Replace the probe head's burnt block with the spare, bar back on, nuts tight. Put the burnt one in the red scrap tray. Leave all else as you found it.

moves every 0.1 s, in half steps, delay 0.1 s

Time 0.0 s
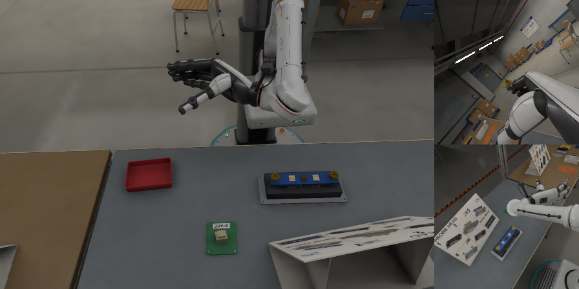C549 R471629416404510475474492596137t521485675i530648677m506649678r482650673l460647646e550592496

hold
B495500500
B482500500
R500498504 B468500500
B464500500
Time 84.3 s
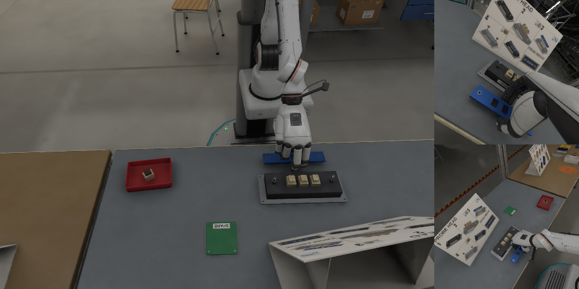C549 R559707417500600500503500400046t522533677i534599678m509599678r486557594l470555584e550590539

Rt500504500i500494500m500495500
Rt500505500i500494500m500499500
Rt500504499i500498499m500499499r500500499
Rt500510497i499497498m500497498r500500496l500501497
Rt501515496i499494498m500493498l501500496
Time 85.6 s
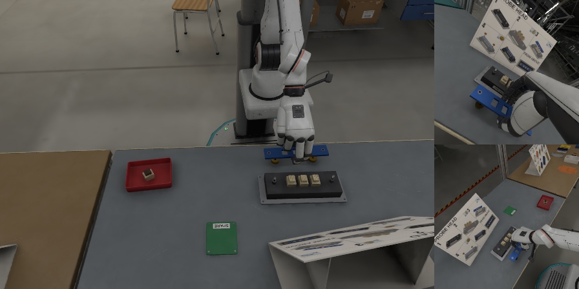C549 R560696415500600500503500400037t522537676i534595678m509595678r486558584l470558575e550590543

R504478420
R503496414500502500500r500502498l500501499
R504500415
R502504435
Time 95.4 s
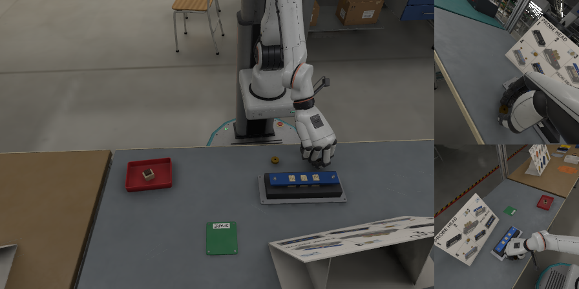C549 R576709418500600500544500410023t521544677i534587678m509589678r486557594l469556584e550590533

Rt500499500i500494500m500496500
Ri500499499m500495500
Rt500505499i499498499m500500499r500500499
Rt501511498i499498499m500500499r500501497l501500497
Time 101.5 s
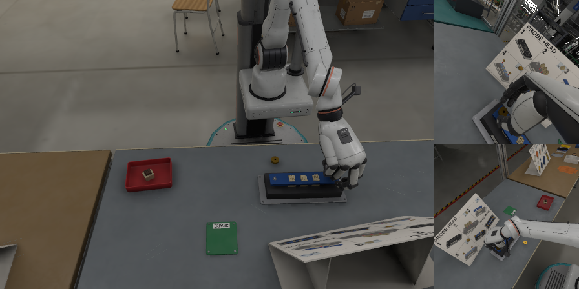C549 R584692387499600500539501408034t522537677i534592678m509593678r486559582l469559574e553592511

R499498503t500501500l500500504
Rt500503500r500499506l500501504
Rr500500503
hold
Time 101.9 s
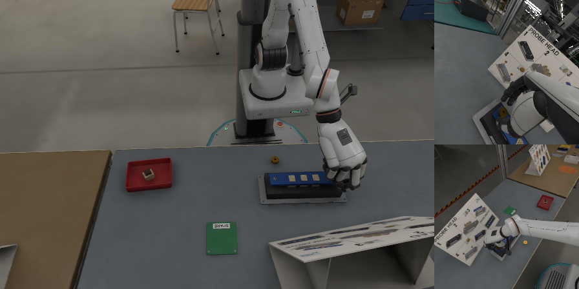C549 R584693387499600500544500410042t521534676i534597678m509597678r486557592l469557582e553592510

R503498501l501499501
R520498497l501499501
R536498494t500502501l501499501
R536498478
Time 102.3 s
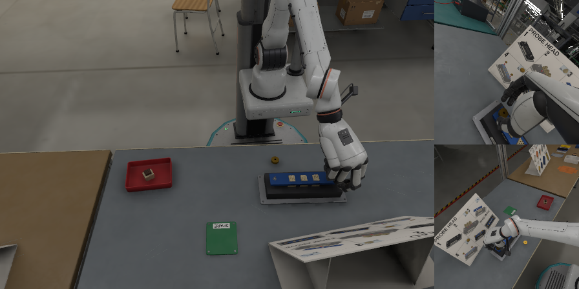C549 R585693387500600500544500410042t521533676i534597678m509597678r486557594l469556584e553592510

R525500461t501507500
R505500455t499509499
R481500458499500498500t496509498
R462498477t494505498
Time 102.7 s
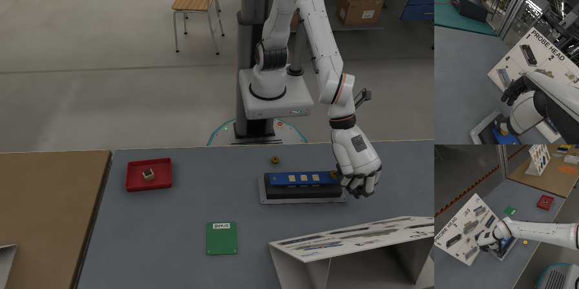C549 R591693380499600501544501410040t526536678i534597678m509597678r486557594l470555584e555594503

R453498501t494500499
R462498526t499496500
R474498542t500495501
R495498548t502492502
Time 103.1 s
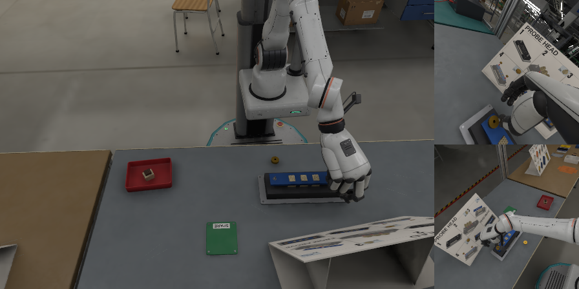C549 R583693379500600500544500410033t519543675i534597678m509597678r486557594l470555584e553594503

R516500544t504491502
R536500524t506494501
R544500503
R538500478t503501500
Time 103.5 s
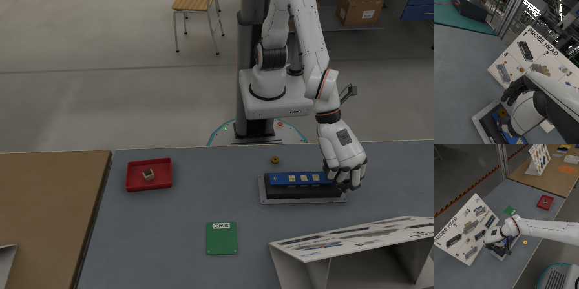C549 R585693386500600500544500410043t521532677i534597678m509597678r486557594l470555584e553592510

R525500461
R503498456t500505500
R480498461t497507499
R462496477t494506499
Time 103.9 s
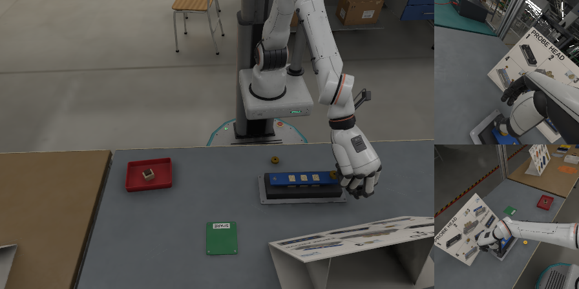C549 R591693380500600501544501410044t527531677i534597678m509597678r486557594l470555584e555594503

R452498499t491502499
R458498526t493498500
R471500544t494494501
R493498549t498491502
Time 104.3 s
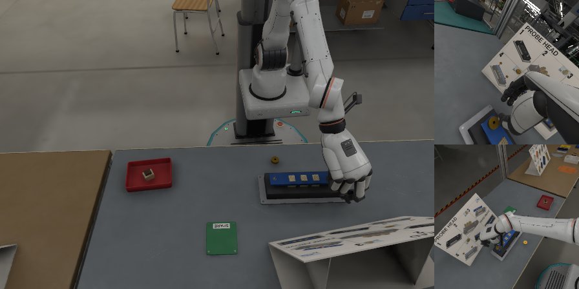C549 R583693378500600500544500410032t520544675i534597678m509597678r486557594l470555584e553594503

R516500544t501490502
R535502525t504493502
R543500504t506497501
R537500479t505501500
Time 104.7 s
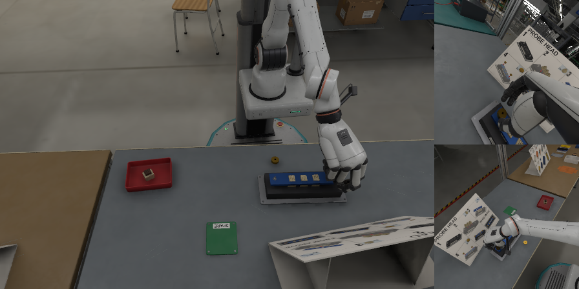C549 R585693386500600500544500410044t517532677i534597678m509597678r486557594l470555584e553592510

R526498462t505505499
R503498456t502509499
R482498459t498510498
R462498477t495509498
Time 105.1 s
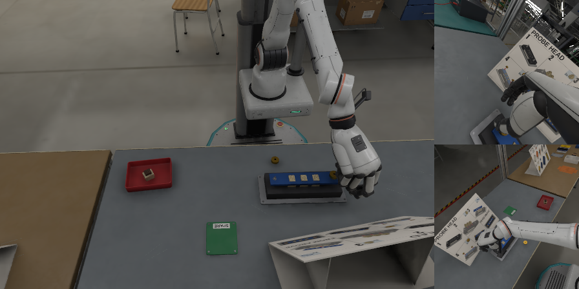C549 R591693380500600501544501410046t527530678i534597678m509597678r486557594l470555584e555594503

R451498497t490505499
R457498525t493500500
R471500544t494495501
R493498549t497492502
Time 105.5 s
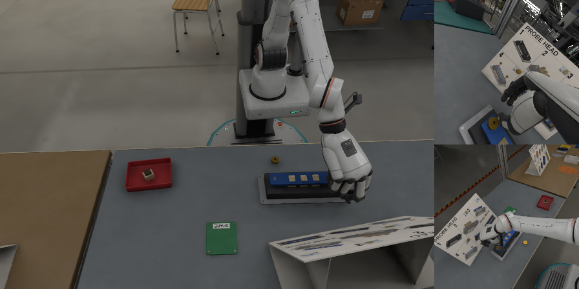C549 R583693378500600500544500410031t521545675i534597678m509597678r486557594l470555584e553594503

R516500544t501490502
R535502525t505491502
R543502504t507495501
R539500480t508500500
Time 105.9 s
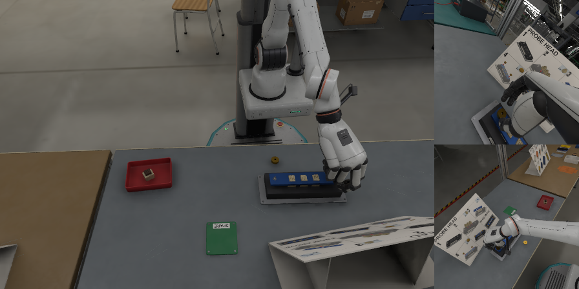C549 R585692386500600500544500410043t515532677i534597678m509597678r486557594l470555584e553592510

R526500462t506505500
R503498456t503509499
R482498459t499510499
R464496476t495508499
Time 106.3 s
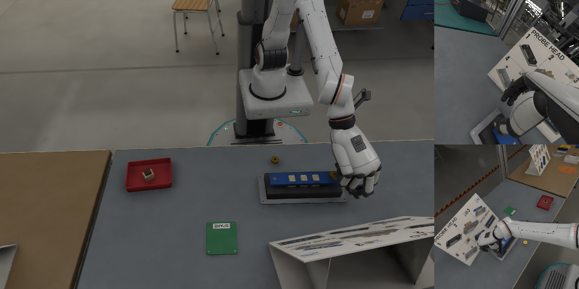C549 R591693380500600501544501410045t528530678i534597678m509597678r486557594l470555584e555594503

R451496497t490505499
R457498525t491500500
R470500542t493494501
R493500549t497490502
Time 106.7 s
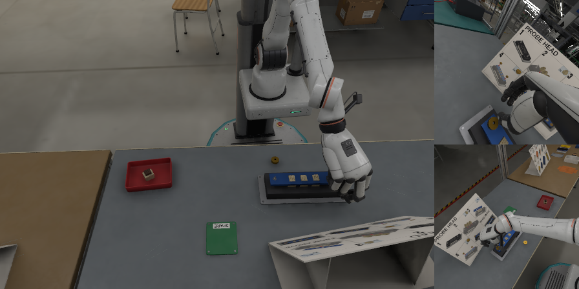C549 R584693377500600500544500410030t524546675i534597678m509597678r486557594l470555584e553594503

R514500545t501489502
R514502529t504491502
R506502513t506495501
Rt503499500
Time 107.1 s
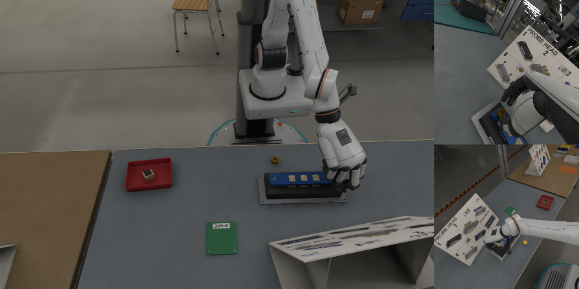C549 R584693387500600500544500410042t518534677i534597678m509597678r486557594l470555584e553592510

Rt502502500
hold
Rt501502500
R503498501
R520498497
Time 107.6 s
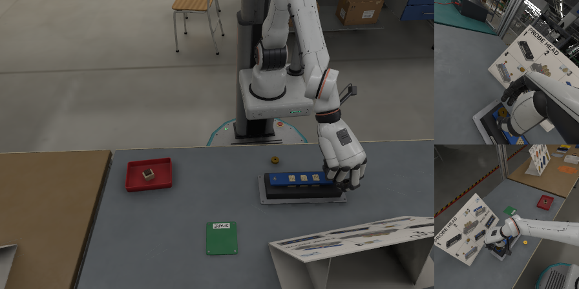C549 R584693387500600500544500410041t521535677i534597678m509597678r486557594l470555584e553592510

R535498492
R537498477t501503499
R526498462t501506499
R503498456t499508498
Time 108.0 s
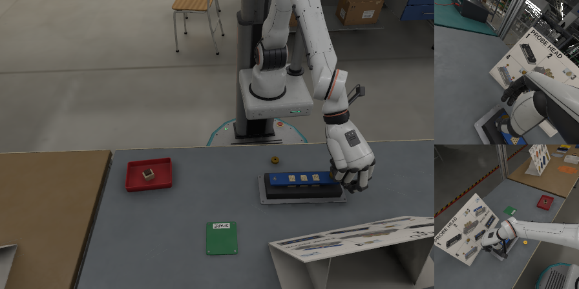C549 R590693385500600501544501410046t523530678i534597678m509597678r486557594l470555584e554593507

R480500461t497508499
R462500477t494505499
R455500500t495500500
R461498524t499497500
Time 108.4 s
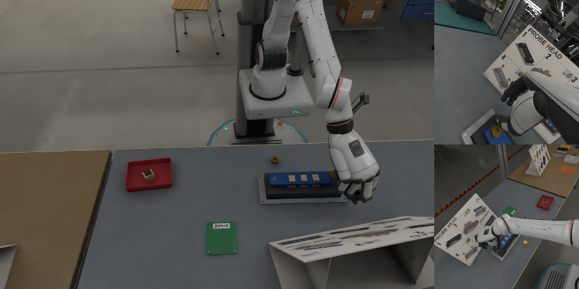C549 R587693377500600501544501410036t522540676i534597678m509597678r486557594l470555584e555595501

R473498543t499493501
R496498550t501492502
R519500545t503491502
R536502527t504493502
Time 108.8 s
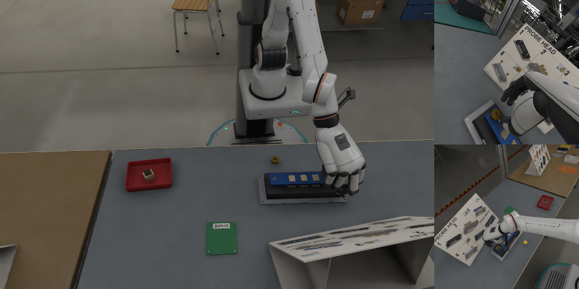C549 R582692383500600499544499410036t518540676i534597678m509597678r486557594l470555584e553593508

R543502504t505497501
R538500478t503500500
R526498462
R512494474t500504499
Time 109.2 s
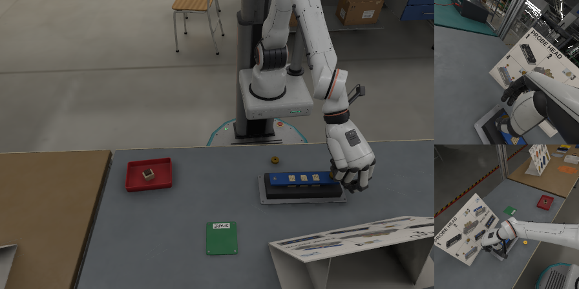C549 R589692386500600500544500410045t522531678i534597678m509597678r486557594l470555584e554593507

R501488490t498507499
R497480499t497505499
R495476503t497504500
R485474514t498501500
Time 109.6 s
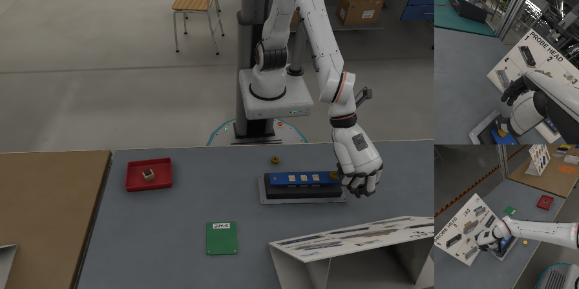C549 R592691381500600500544500410040t523535677i534597678m509597678r486557594l470555584e555594505

R469476526
R447484540t500499500
R431492552
R422496560
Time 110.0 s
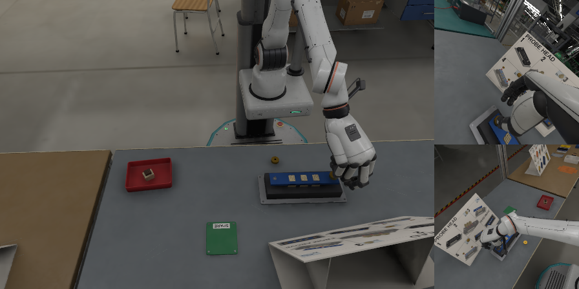C549 R585686386500600500544500410039t521536677i534597678m509597678r486557594l470555584e553592511

R420498561
R419500560
R419500560
R420500561
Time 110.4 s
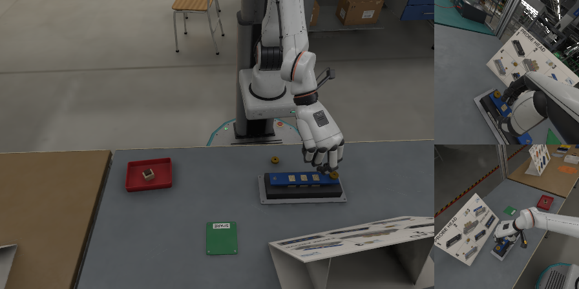C549 R568686399501600499544499410040t521536677i534597678m509597678r486557594l470555584e550590525

R419502562
R424516557
R432536550
R451560535
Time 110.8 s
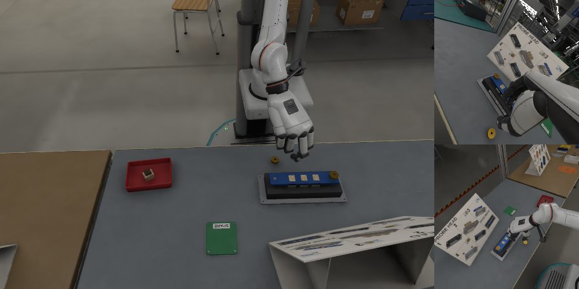C549 R550687412501600499544499410040t521536677i534597678m509597678r486557594l470555584e551590535

R471574521
R487564510
R496544505
R498520501
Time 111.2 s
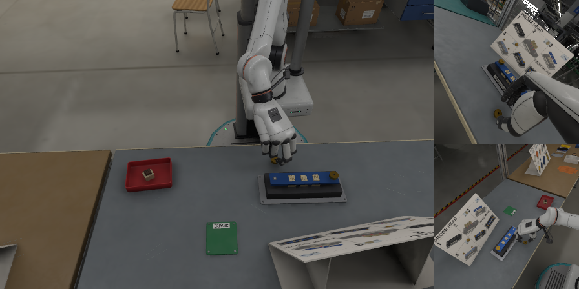C549 R543701417501600500544500410040t521536677i534597678m509597678r486557594l470555584e551590532

hold
hold
hold
hold
hold
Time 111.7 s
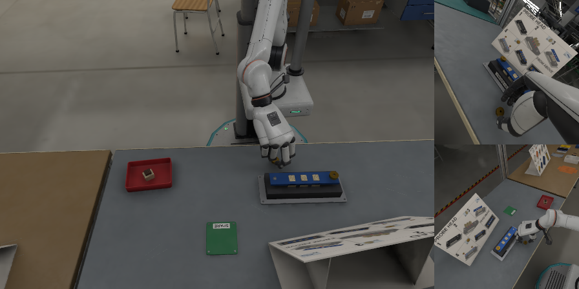C549 R543704417500600501544500410040t521536677i534597678m509597678r486557594l470555584e550590531

hold
R500500500
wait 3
R502510503
R503520505
R502524503
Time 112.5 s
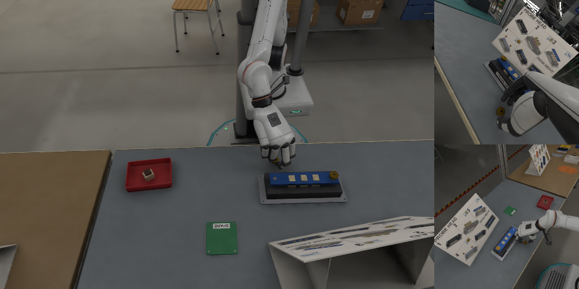C549 R543705417500600501544501410040t521536677i534597678m509597678r486557594l470555584e550590530

R501518502
R498510501
hold
hold
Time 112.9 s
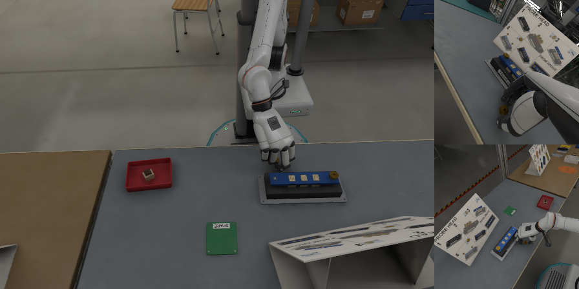C549 R543709417500600501544501410040t521536677i534597678m509597678r486557594l470555584e550590528

hold
Rt500505500i500493500m500495500
hold
Rt500505500i500493500m500495500
Rt500505500i500493500m500495500
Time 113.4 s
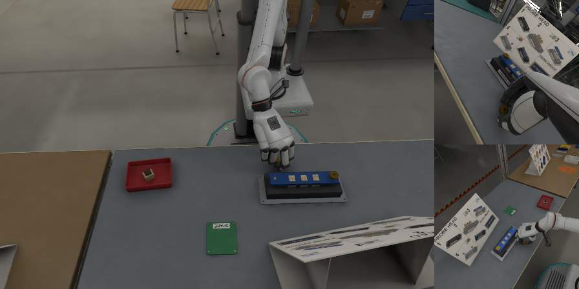C549 R543709417500600501544501410030t522540677i534590678m509592678r486557594l470555584e550590528

Rt500504500i500493500m500495500
Rt500504500i499493499m500495500
Rt499500500i499493499m500495500
Ri500498500m500495500
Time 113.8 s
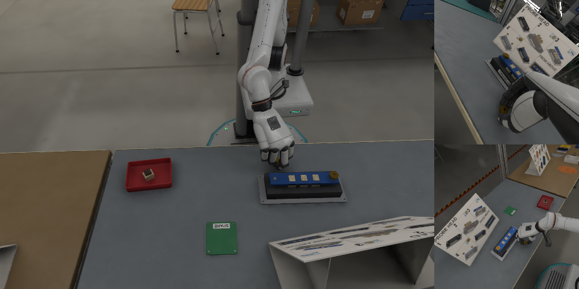C549 R543709417500600501544501410020t521544677i534583678m509586678r486557594l470555584e550590528

Rt501504499i500498499m500500499
R501500502t502510498i499498499m500500499r500501497l500500498
Rt501511498i499497499m500499499r500500496l501501496
Rt501508498m500497499r500500496
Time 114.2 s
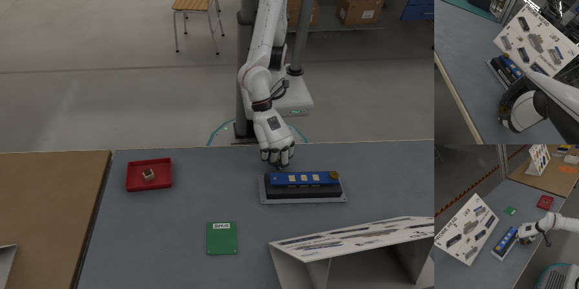C549 R543709418500600501544501410018t521545677i534582678m509586678r486557592l470556583e550590528

R500494500i499495498m500496498r500500496l501501496
R500488500t501507498r500500496l501501497
R500474500r500501496l501501497
R497460499t501508498m500497499r500501496l500501497
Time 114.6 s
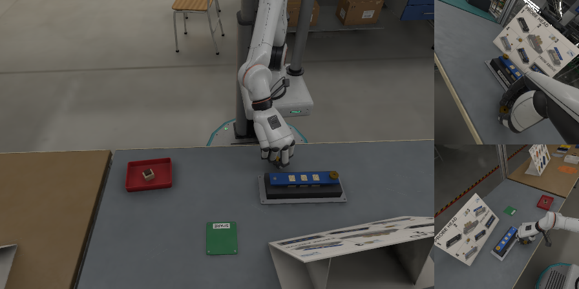C549 R544707418500600501544501410018t521545677i534582678m509586677r486557587l470557578e550590529

R497444495t501509498r500501496l500501497
R497430488r500501496l500501497
R496430474t502510498m500496499l500501497
R491438456i499495498r499502498
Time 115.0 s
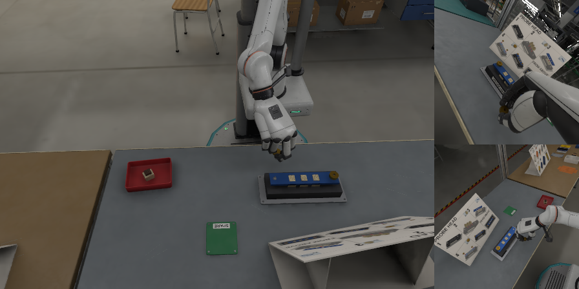C549 R543696416500600500544500410018t521545677i534582678m509586678r486558582l470558575e551590534

R487458437t502511497m500495498r499502498
R485482427
R485496422i499494499r500502499
R485500422
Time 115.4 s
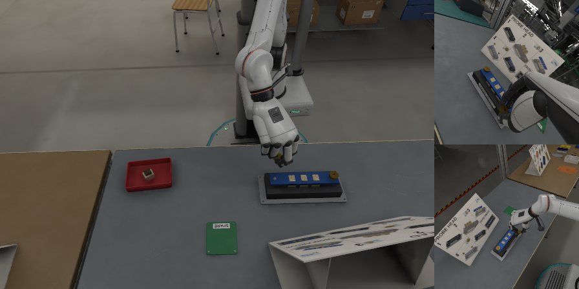C549 R540687401500600501544501410017t522546677i534582678m509586678r486560580l469559573e548590524

R489506436
R493514459
R496512479496500500500
hold
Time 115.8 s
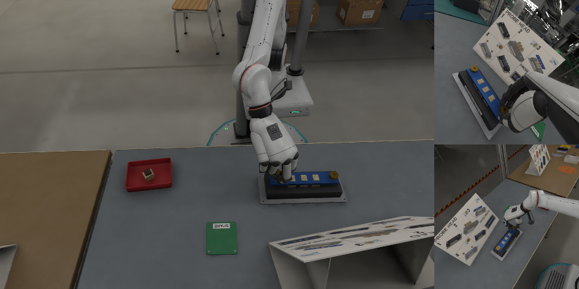C549 R538689389500600502544502410017t522546677i534582679m509586678r486561580l469559572e545592511

R500498500
hold
hold
hold
R499500503
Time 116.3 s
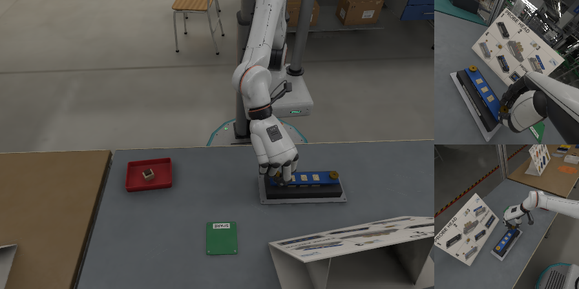C549 R538689388500600500544500410017t522546677i534582679m509586678r486561580l469559572e545592510

hold
R502504503
R502506503
R501508502
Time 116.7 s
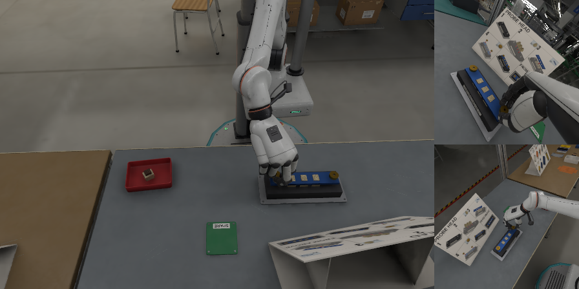C549 R538690389500600500544500410017t522546677i534582679m509586678r486561580l469559572e545592510

R498510501
R498510501
R499510503
R501506502500516500500
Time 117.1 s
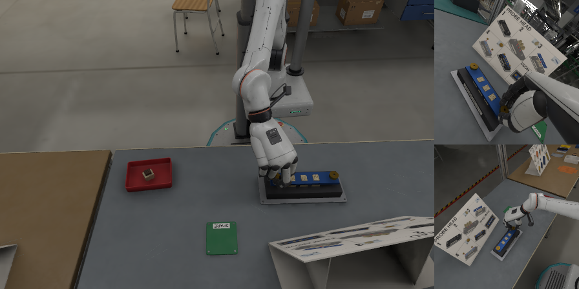C549 R538692389500600500544500410017t522545677i534582678m509586678r486561580l469559572e545592509

R500498500500500500500
hold
hold
R499498503
